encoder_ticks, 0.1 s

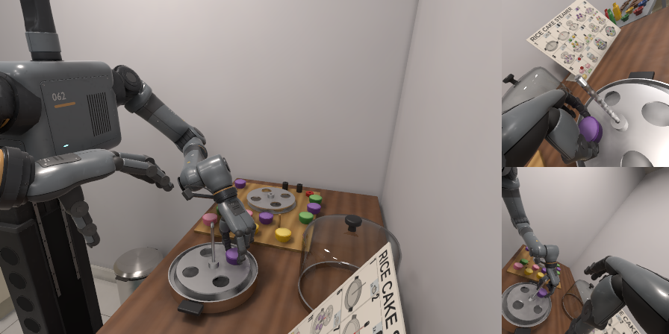R joints -7 46 35 130 109 -80 -34, 435 -290 332, 25 44 -86, 44 75 50, 96, tips 17 -13 122, 29 106 123, 6 107 125, -18 107 121. L joints 32 35 -60 109 22 -61 38, 522 -9 65, 1 0 -100, -82 57 -1, 27, tips 17 -16 123, 26 -74 125, 6 -45 64, -14 -42 57. Torso joints 762. Base. Camera 705 -627 544, -22 91 -35, 97 24 1
1963,2573,2451,3529,3291,1139,1660,96,17,-13,122,29,106,123,6,107,125,-18,107,121,2413,2445,1371,3287,2302,1352,2483,27,17,-16,123,26,-74,125,6,-45,64,-14,-42,57,762,0,0,2048

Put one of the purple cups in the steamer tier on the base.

1963,2573,2451,3529,3291,1139,1660,96,17,-13,122,29,106,124,6,107,125,-18,107,121,2409,2450,1372,3293,2301,1352,2483,12,19,-27,122,25,-63,123,6,-45,63,-13,-42,58,762,0,0,2048
